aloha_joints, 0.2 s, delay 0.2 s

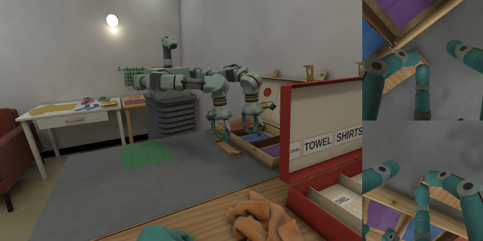R joints 96 5 -99 56 -113 94 36, 649 -11 144, 15 5 -99, -96 24 -14, 26, tips 0 -39 147, 10 6 147, -11 6 147. L joints 98 13 -105 51 -111 94 -5, 685 146 145, 15 4 -99, 96 -23 14, 26, tips 0 40 146, 10 -6 147, -10 -6 147. Torso joints 292. Base. Camera 1181 -505 484, -83 43 -34, 47 88 -3
[1.716, 0.234, -1.841, 0.884, -1.935, 1.649, -0.089, 0.19, 0.000, 0.040, 0.146, 0.010, -0.006, 0.147, -0.010, -0.006, 0.147, 1.684, 0.087, -1.730, 0.975, -1.974, 1.635, 0.632, 0.19, 0.000, -0.039, 0.147, 0.010, 0.006, 0.147, -0.011, 0.006, 0.147, 0.292, 0.000, 0.000, 0.000]

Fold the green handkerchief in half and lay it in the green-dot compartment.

[1.714, 0.238, -1.840, 0.884, -1.934, 1.647, -0.092, 0.18, 0.000, 0.039, 0.146, 0.010, -0.006, 0.146, -0.010, -0.006, 0.147, 1.683, 0.081, -1.731, 0.968, -1.974, 1.636, 0.630, 0.18, 0.000, -0.039, 0.147, 0.010, 0.005, 0.147, -0.010, 0.006, 0.147, 0.292, -0.021, -0.110, -0.076]
